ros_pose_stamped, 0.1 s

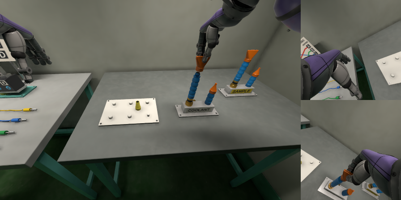R 514 -316 263, 0 -1 -100, 97 -24 0, 7, tips 14 32 124, 22 54 126, 7 54 125, -10 42 56. L 577 184 262, 0 0 -100, -100 0 0, 96, tips 15 12 123, 21 -106 124, 4 -106 125, -13 -107 122. Camera 195 -26 396, 73 -23 -64, -30 -95 0
right_pose: {position: {x: 0.5138, y: -0.3157, z: 0.2627}, orientation: {x: 0.786, y: 0.618, z: -0.002, w: 0.002}}
right_gripper: {position: 0.0069}
right_thumb: {thumb_x: 0.0144, thumb_y: 0.0317, thumb_z: 0.1241}
right_index: {index_x: 0.0224, index_y: 0.0535, index_z: 0.1255}
right_middle: {middle_x: 0.0068, middle_y: 0.0538, middle_z: 0.1252}
right_ring: {ring_x: -0.0098, ring_y: 0.0424, ring_z: 0.0556}
left_pose: {position: {x: 0.5771, y: 0.1840, z: 0.2621}, orientation: {x: 0.707, y: -0.707, z: 0.000, w: 0.000}}
left_gripper: {position: 0.0960}
left_thumb: {thumb_x: 0.0151, thumb_y: 0.0120, thumb_z: 0.1231}
left_index: {index_x: 0.0211, index_y: -0.1057, index_z: 0.1242}
left_middle: {middle_x: 0.0040, middle_y: -0.1062, middle_z: 0.1253}
left_ring: {ring_x: -0.0125, ring_y: -0.1069, ring_z: 0.1215}

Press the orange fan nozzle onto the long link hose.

right_pose: {position: {x: 0.5138, y: -0.3155, z: 0.2628}, orientation: {x: 0.786, y: 0.618, z: -0.002, w: 0.002}}
right_gripper: {position: 0.0000}
right_thumb: {thumb_x: 0.0168, thumb_y: 0.0549, thumb_z: 0.1159}
right_index: {index_x: 0.0214, index_y: 0.0425, index_z: 0.1205}
right_middle: {middle_x: 0.0048, middle_y: 0.0418, middle_z: 0.1182}
right_ring: {ring_x: -0.0108, ring_y: 0.0434, ring_z: 0.0556}
left_pose: {position: {x: 0.5771, y: 0.1841, z: 0.2621}, orientation: {x: 0.707, y: -0.707, z: 0.000, w: 0.000}}
